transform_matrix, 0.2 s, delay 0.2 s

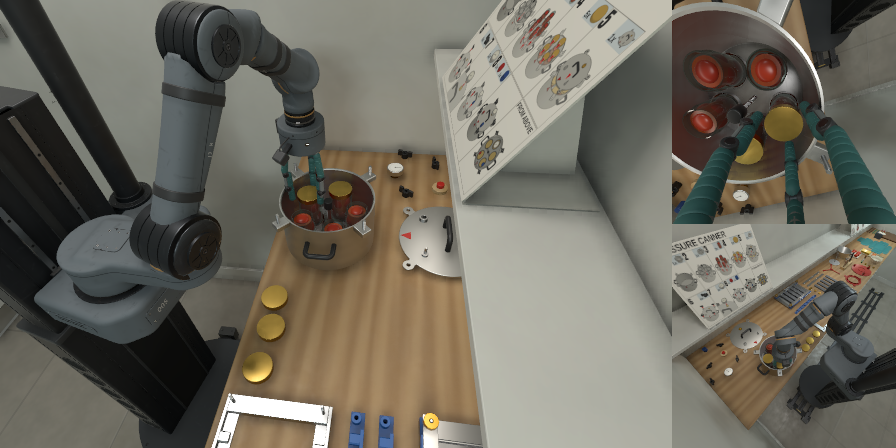R 272 377 114, 0 0 -100, -81 -59 1, 67. Base. Camera 597 -248 712, -27 65 -72, 94 34 -4
matrix: 0.591 -0.806 -0.005 0.272 -0.806 -0.591 -0.004 0.377 0.001 0.006 -1.000 0.114; gripper: 0.067
base: 0.000 0.000 0.000

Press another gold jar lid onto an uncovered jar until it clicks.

matrix: 0.591 -0.806 -0.005 0.272 -0.806 -0.591 -0.005 0.377 0.001 0.007 -1.000 0.126; gripper: 0.065
